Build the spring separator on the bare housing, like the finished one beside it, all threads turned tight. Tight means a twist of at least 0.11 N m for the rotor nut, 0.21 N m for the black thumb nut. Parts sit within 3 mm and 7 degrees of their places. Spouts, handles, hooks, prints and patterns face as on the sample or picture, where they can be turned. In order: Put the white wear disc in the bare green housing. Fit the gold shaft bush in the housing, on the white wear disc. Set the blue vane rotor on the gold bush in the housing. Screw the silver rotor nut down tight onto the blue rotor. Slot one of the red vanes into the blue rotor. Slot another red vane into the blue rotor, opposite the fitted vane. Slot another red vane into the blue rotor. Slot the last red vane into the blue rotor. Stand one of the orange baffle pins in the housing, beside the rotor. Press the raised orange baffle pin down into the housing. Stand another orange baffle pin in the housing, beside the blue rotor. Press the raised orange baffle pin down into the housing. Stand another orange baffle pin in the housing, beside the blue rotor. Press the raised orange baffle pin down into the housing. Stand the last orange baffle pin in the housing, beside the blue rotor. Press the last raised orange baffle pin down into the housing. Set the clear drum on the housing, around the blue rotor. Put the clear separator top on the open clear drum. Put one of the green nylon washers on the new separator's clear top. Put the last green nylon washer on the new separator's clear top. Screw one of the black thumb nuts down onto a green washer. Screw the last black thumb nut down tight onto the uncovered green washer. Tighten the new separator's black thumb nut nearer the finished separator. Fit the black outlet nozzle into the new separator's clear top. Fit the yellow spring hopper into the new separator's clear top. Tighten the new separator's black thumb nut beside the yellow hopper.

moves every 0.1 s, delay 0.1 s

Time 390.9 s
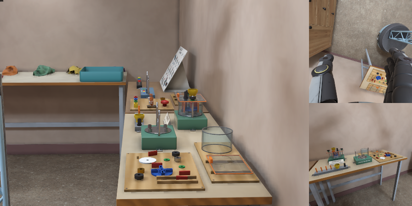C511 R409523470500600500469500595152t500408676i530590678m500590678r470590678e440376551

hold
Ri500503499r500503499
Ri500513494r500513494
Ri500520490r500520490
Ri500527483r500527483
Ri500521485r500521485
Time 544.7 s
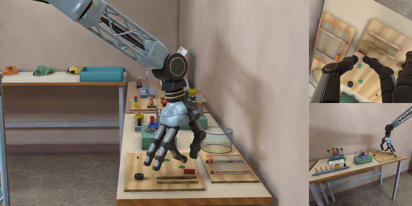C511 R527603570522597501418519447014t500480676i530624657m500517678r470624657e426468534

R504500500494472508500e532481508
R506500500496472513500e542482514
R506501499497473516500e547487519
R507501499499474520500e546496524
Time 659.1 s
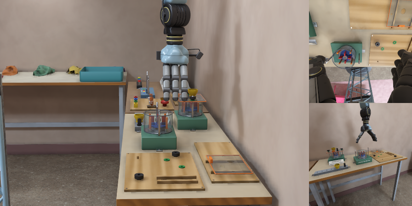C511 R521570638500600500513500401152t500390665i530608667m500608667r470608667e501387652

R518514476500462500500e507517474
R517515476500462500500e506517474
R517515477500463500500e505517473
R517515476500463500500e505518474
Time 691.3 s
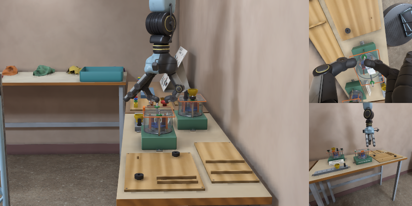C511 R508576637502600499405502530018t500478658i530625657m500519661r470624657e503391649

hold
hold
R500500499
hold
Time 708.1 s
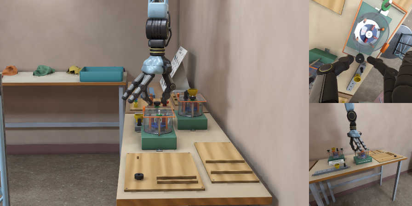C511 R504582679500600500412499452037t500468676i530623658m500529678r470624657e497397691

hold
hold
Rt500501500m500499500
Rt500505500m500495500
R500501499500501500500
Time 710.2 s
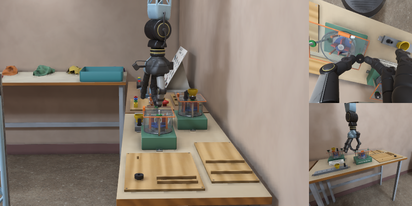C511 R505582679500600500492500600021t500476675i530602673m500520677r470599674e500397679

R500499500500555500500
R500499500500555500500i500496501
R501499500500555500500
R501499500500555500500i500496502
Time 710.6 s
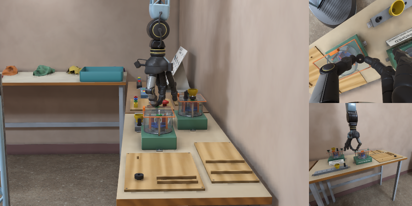C511 R505582679500600501566500575021t500476675i530596675m500520677r470595676e501397676

R500499500500556500500
R500499500500556499500e502500491
R500499500500555499500e502500490
R500499500500555500500e503500487
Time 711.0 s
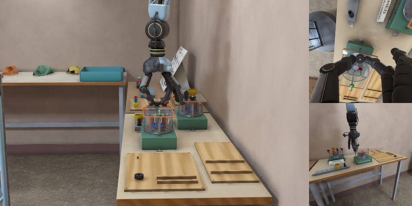C511 R505582679501600500600499504021t500476675i530594677m500520677r470595676e502397673

R500499500500555500500
R500499500500555500500
R500499500500555500500e505503474
R500499500500555500500
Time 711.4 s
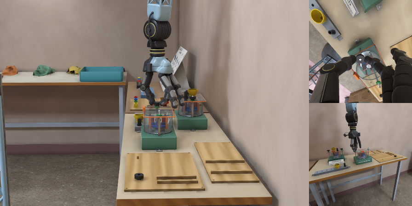C511 R505582679500600500572499430021t500476675i530594677m500520678r470595676e504398665

R500499500500555500500
R499499500500554499500
R499499500500551499500
R500499500501534500500
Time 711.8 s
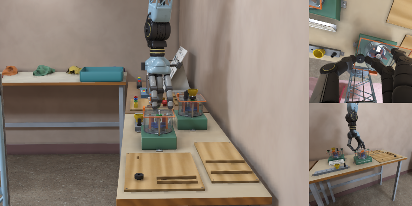C511 R505582679500600499502499400021t500476675i530594677m500521678r470595676e506402647

R500499500
hold
Rt500509497m500487495
Rt500506498m500491497
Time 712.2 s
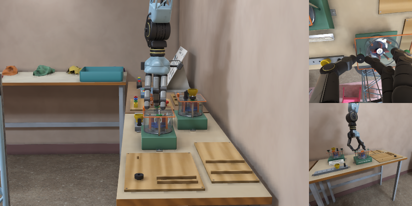C511 R505582679500600500490500400021t500476675i530594677m500521678r470595676e506402644

Rt500502499m500497499
R500499500500498500500t500500499m500501500
R500499500500494500500t500499500
R500499500500489500500
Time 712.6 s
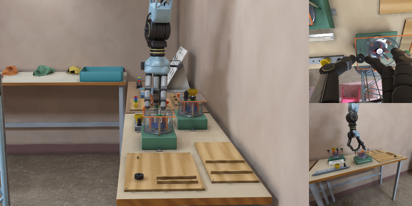C511 R505582679500600500494500400024t500475675i530594677m500522678r470595676e506402645

R500498500500479500500t500499500m500501500
R500498500500468500500t500497500i500502499m500503500r500502499
R501498500500457500500t500494500i500510495m500506500r500510495
R501499500500450500500i500517491r500519489
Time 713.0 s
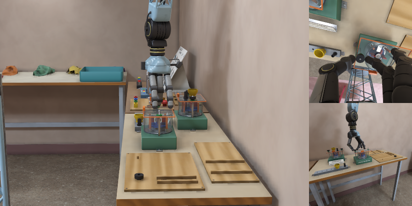C511 R505582679500600500536500407030t500472676i530597675m500525678r470598674e505399655

R501499500500446500500t500497500i500519489r500518490
R500499500500446500500i500516489m500502500r500513492
R500499500500447500500i500511492r500510493
R500500500500447500500i500508493r500509493
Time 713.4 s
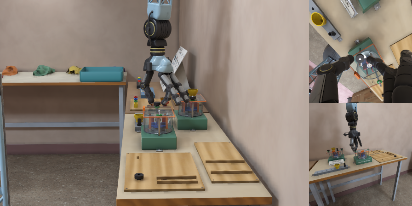C511 R505581679501600501591500460036t500469676i530618662m500529678r470617663e503396668

R500500501499446500500i500506495r500507494
R500500500499446500500
R500500501500447501500i500502498
R500500500500447501500r500501499
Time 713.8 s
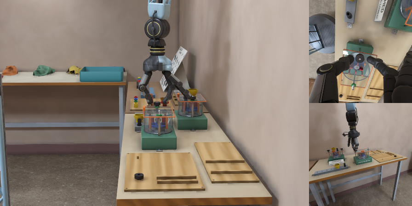C511 R505581679500600500593500536037t500469676i530624657m500529678r470624657e501396674

R500500500500447500500i500501499
R499500500500447500500i500503497
R499500501500447500500
R499500501500447500500
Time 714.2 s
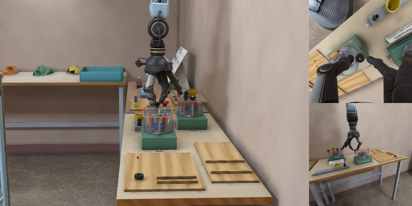C511 R505581679500600501541500591037t500469676i530622659m500529678r470624657e501396677

R499500500500447500500
R499500500500447500500i500504496
R499500499500446500500
R500500499500446500500
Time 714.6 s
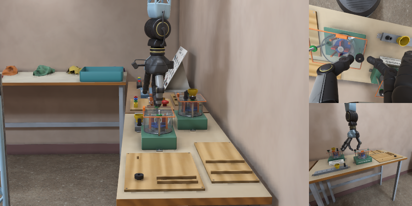C511 R504582679500600501464499593037t500469676i530622659m500529678r470624657e500396679

R499500500500447500500
R499500500500447500500
R499500500499447500500e498501507
R500501499500447500500e497501510
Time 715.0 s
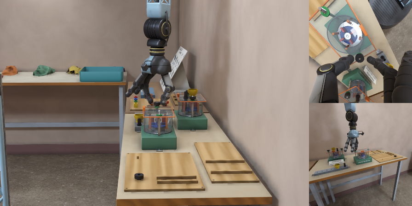C511 R504582679500600500411500545037t500469676i530622659m500529678r470624657e499396682

R500501499500442500500e496502513
R500501499500438500500
R500501500500452500500
R500501500500468500500
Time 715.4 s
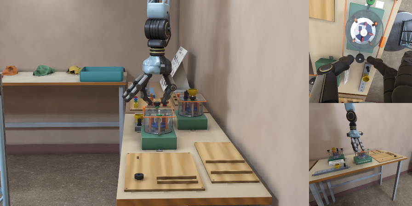C511 R504582679500600500405500470037t500469676i530622659m500529678r470624657e498397687

R500501500500483500500
R500500500500494500500
hold
hold
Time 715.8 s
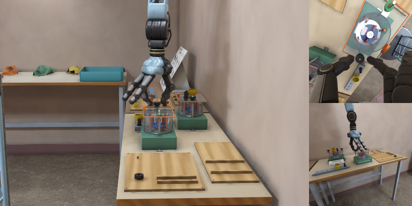C511 R504582678500600500411500455037t500469676i530622659m500529678r470624657e497397690

Rt500501500i500503498m500498500
Rt500504500m500495500
R500500500500501500500m500495500
R500500500500502500500t500504500m500495500
R500501500500502500500t500504500m500495500
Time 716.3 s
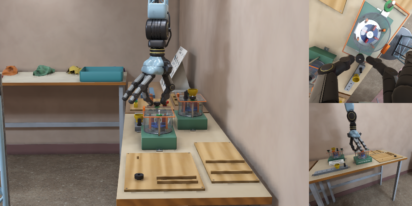C511 R504582678500600500410500456029t500472676i530624657m500525678r470624657e497397689

R500501500500503500500t500501500
R500500500500509500500t500502499i500499501m500496498r500499501
R500500500500516500500t500507498i500494505m500490496r500495504
R500500500500527500500t500511496i500493506m500484493r500493506
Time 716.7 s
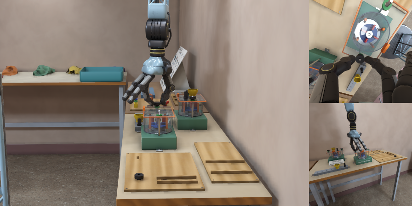C511 R504583679500600500406500465025t500473676i530624657m500522678r470624657e498398688

R500500500500538500500i500492506r500492506
R500500500500547500500t500511497i500492506m500485495r500492506
R500499501500552500500t500510497i500492506r500492506
R500499500500555500500i500492505r500492505
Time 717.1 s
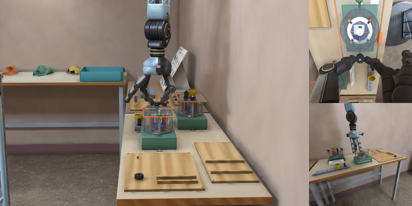C511 R504583679500600500402500521021t500475675i530614665m500520677r470614665e499397683

R500500501500555500500i500492505r500492505
R500500501500555500500i500492505r500492505
R500500500500555500500i500492505r500492505
R500499500500554500500i500492504r500492504
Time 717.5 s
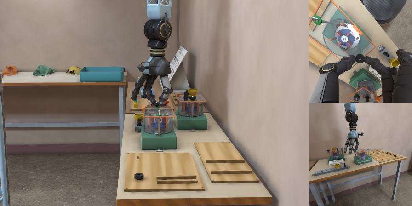C511 R505583679500600500448500585021t500475675i530604672m500520677r470605671e500397680

R501499500500554500500i500493503r500492504
R501500500500555500500
R500500500500555500500i500496502r500496502
R500499500500555500500
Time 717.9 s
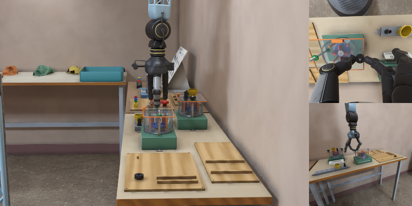C511 R505583679500600500525500597021t500475675i530597675m500520677r470596676e501397677

R500499500500555500500
R500499500500554500500
R500499500500554500500
R500499500500555500500e503500488
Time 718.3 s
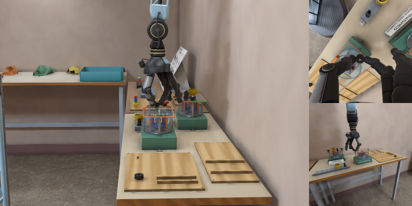C511 R505583679500600500587500550021t500475675i530594677m500520677r470595676e502397675

R500499500500555499500
R500499500500556499500
R500499500500556500500
R500500500500555500500
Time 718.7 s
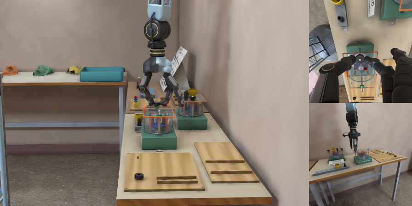C511 R505583679501600500596499473021t500475675i530594677m500520677r470595676e503398669

R500499500500555500500e505503473
R499499500500555500500
R499500499500554500500
R499500500500553499500
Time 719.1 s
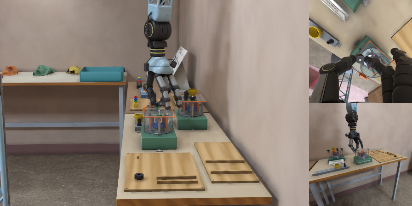C511 R505583679500600500547500412021t500476675i530594677m500520677r470595676e505399656

R499500500500550499500
R499499500501533500500
R499499500501514500500
hold
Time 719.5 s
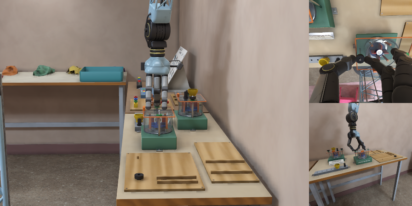C511 R505583679500600500490500400021t500476675i530594677m500520677r470595676e506403642

hold
R499499500500498500500t500508498m500487496
R499499500500497500500t500503499m500495499
R499499500500493500500t500500499m500501500
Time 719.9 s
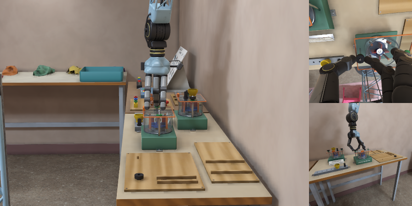C511 R505583679500600500491500400021t500476675i530594677m500520678r470595676e506403642

R499499500500488500500t500499500
R500498500500477500500
R501497500500466500500t500499500m500500499e497489528
R501498500500456500500t500498500m500502500
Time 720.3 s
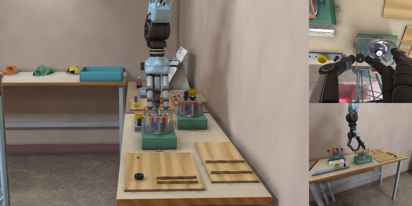C511 R505582679501600500515500401025t500474676i530594677m500522678r470595676e506400649

R501498500500449501500t500495500i500509496m500506500r500509496
R501499500500445501500i500519490r500517491
R501499501500444500500t500497500i500519489r500517490
R500500500499445500500i500515490r500516489
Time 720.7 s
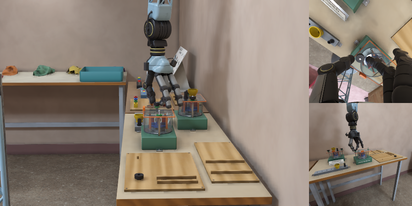C511 R505582679500600501578500438035t500470676i530607670m500528678r470607670e503397666

R500500499499445500500i500511491r500514489
R501500501500445500500i500510492r500511492
R500500501500445500500
R500500499500445500500r500503498
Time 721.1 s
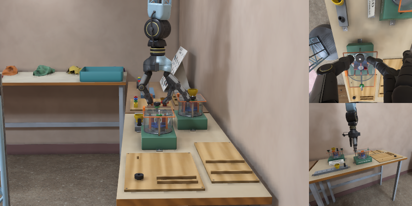C511 R505582679500600500599500513036t500469676i530623659m500529678r470623658e502396673

R499500500500445500500i500501499
R499500502500445500500
R500500501500446500500
R500500500500446501500i500502498r500501499
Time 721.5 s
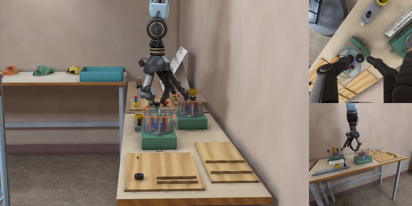C511 R505582679500600501559499581036t500469676i530623658m500529678r470624658e501396676

R499500500500445501500
R499500500500445500500
R499499500500445499500
R499499500500445500500
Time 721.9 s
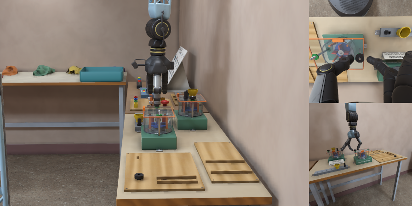C511 R505582679500600501483499599036t500469676i530623659m500529678r470623658e500396679

R499500500500445500500
R500501500500445500500
R499501499500446500500e498501507
R500501499500446500500
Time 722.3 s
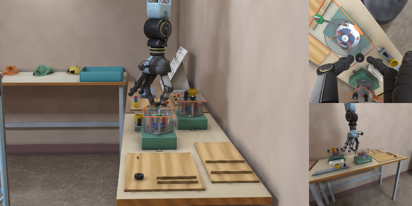C511 R504582679499600500417499556036t500469676i530623659m500529678r470623658e499396682

R500501499500447500500
R500501500500456500500
R499501500500469500500
R500500499500484500500
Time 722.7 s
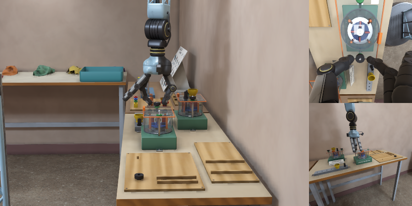C511 R504582679499600500401499489036t500469676i530623659m500529678r470623658e498397686

hold
R500500500
hold
hold
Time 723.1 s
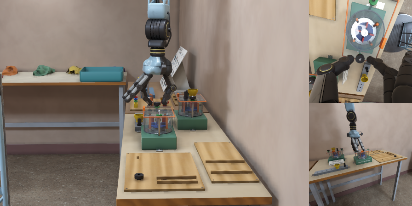C511 R504582678499600500402499481036t500469676i530623659m500529678r470623658e498397686

hold
Rt500503500i500502498m500497500
R501500500t500504500m500495500
R501500500500501499500t500504500
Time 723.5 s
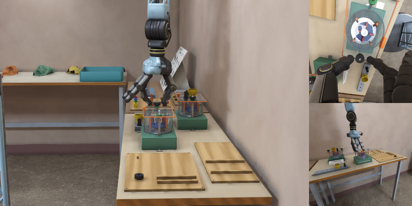C511 R504582678499600500402499481034t500470676i530623659m500527678r470623658e498397686

R500500500500502500500t500504500m500495500
R499500500500502500500t500504500m500495500
R500500499500503500500t500501500m500499500
R500501500500508500500t500503499i500501499m500495498r500500499
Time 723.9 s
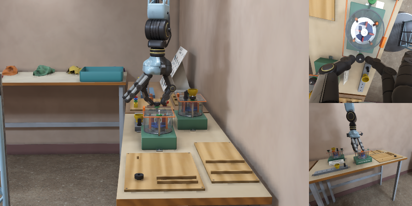C511 R504583679500600500401500483025t500474676i530622659m500522678r470623658e498397687

R500501500500516500500t500507497i500497502m500488495r500496503
R500501500500527500500t500511496i500494505m500484493r500493506
R500500500500538500500i500492506m500485495r500493505
R500499500500548500500t500510497i500494504m500485495r500495504
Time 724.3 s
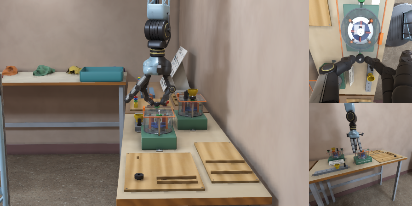C511 R504583679500600500401500512022t500475675i530615665m500520677r470615665e499398684

R500499501500554500500i500496503r500495503
R500500501500556500500t500510497r500493504
R501500500500556500500i500501499
R501499500500557500500r500493504
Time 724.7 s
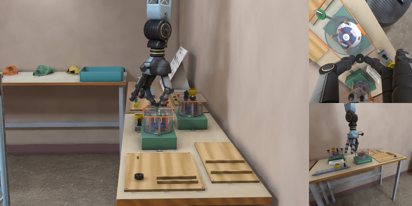C511 R504583679500600500438500579021t500475675i530608670m500520677r470607670e500397680

R501499500500557500500r500492504
R501500500500556500500i500497502
R501500500500556500500i500495503r500494503
R501499500500556500500i500496502r500495502
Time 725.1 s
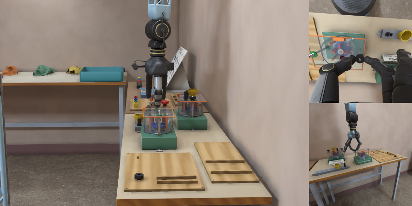C511 R505583679500600500516500599021t500475675i530606671m500520677r470599674e501397678

R501499500500556500500
R500500500500556500500i500498501
R500500500500557499500i500496502e503500489
R500499500500557499500
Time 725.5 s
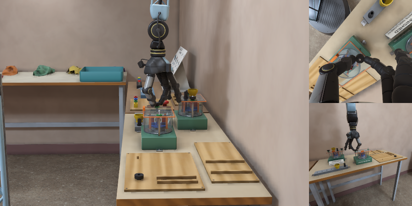C511 R505583679500600500583500556021t500475675i530602673m500519677r470595676e502397675

R500499500500558500500
R500500500500557500500i500498501
R500500500500556500500
R500499500500556499500e505502475
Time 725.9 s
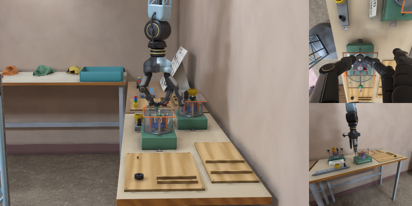C511 R505583679500600500597500477021t500475675i530599675m500520677r470595676e503398670

R499499500500556499500
R499500499500557500500
R499500499500556500500e507509450
R498500500500554500500
